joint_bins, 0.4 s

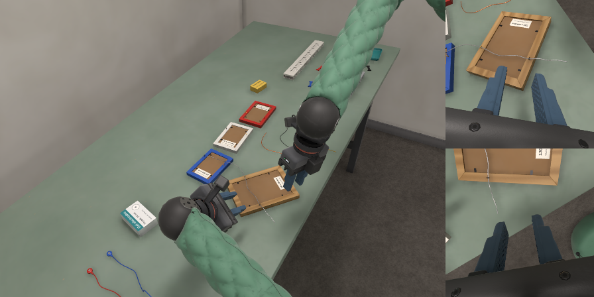R joints -39 132 34 121 102 -59 116, 690 -301 124, 17 -2 -99, -85 -51 -14, 30. L joints 78 0 -69 54 122 -90 73, 840 -272 101, -57 -59 -57, -46 80 -38, 31. Torso joints 516. Camera 857 275 785, 1 -74 -67, -100 5 -7

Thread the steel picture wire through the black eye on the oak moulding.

done
